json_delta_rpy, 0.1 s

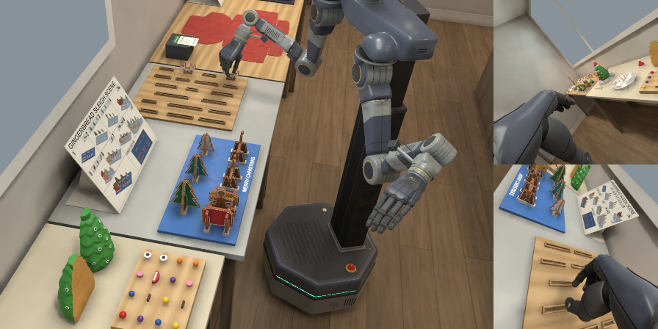R 387 -389 946, 3 -5 -100, 79 61 -1, 10, tips 15 29 124, 15 65 125, 7 43 74, -10 40 66, -21 39 59. L 233 697 1169, 39 27 -88, -73 -49 -48, 96, tips 15 12 123, 21 -106 124, 4 -106 125, -13 -107 122, -28 -104 102. Base. Camera 818 1495 2128, -20 -72 -66, -97 22 6

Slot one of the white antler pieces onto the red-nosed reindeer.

{"right": {"position": {"x": -2.8, "y": -22.9, "z": -0.8}, "rotation": {"roll": 0.2, "pitch": 0.3, "yaw": 3.7}}}
